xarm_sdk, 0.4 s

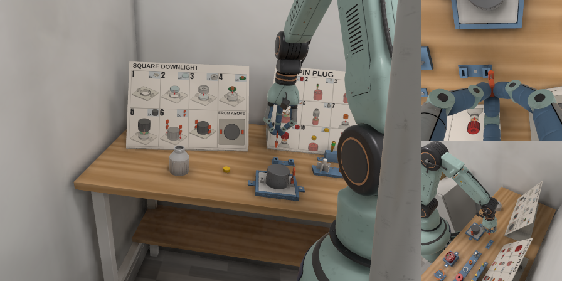R 278 -277 124, 0 0 -100, 100 -3 0, 3, tips 0 -9 146, 9 5 146, -7 4 146. Base. Camera -69 547 497, 53 -73 -43, -79 -61 5
arm.set_servo_cartesian([278.1, -277.0, 124.3, -180.0, 0.1, 88.2])
arm.set_gripper_position(15)
arm.move_thumb(0.0, -9.1, 145.8)
arm.move_index(8.9, 5.2, 145.8)
arm.move_middle(-7.3, 4.4, 145.6)
base.move(0.0, 0.0, 0.0)

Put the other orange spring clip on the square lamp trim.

arm.set_servo_cartesian([260.7, -185.9, 128.9, -179.8, -0.1, 88.2])
arm.set_gripper_position(0)
arm.move_thumb(0.0, 1.9, 139.6)
arm.move_index(-6.0, -3.2, 136.5)
arm.move_middle(6.5, -3.8, 136.0)
base.move(0.0, 0.1, 0.0)
